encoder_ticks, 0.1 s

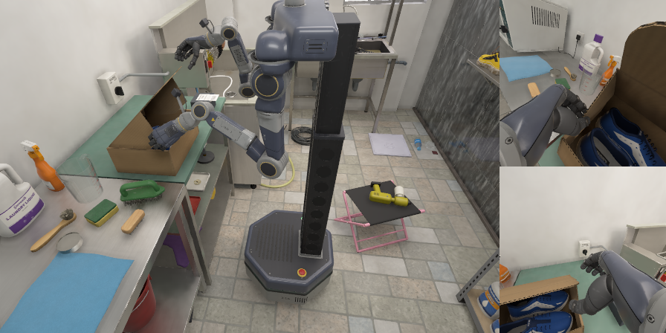R joints 23 39 -33 132 4 -104 63, 487 -158 1226, 52 38 -76, 78 -56 26, 68, tips 15 5 124, 21 88 125, 4 89 125, -13 89 122, -28 91 108. L joints -9 3 -8 113 -30 -63 97, 533 153 1043, 69 -38 -62, -49 -87 0, 0, tips 16 -39 124, 21 -55 125, 4 -52 125, -12 -52 120, -27 -51 110. Torso joints 691. Base. Camera 12 962 1616, 15 -76 -64, -99 -15 -5
2312,2493,1669,3553,2094,869,2770,68,15,5,124,21,88,125,4,89,125,-13,89,122,-28,91,108,1946,2079,1960,3335,1701,1333,3148,0,16,-39,124,21,-55,125,4,-52,125,-12,-52,120,-27,-51,110,691,0,0,2048

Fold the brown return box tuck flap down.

2277,2594,1680,3509,2151,843,2725,69,15,5,124,21,88,125,4,89,125,-13,89,122,-28,91,108,1948,2078,1961,3336,1712,1337,3139,0,9,-63,113,20,-36,116,5,-47,123,-12,-51,119,-27,-51,110,691,0,0,2048
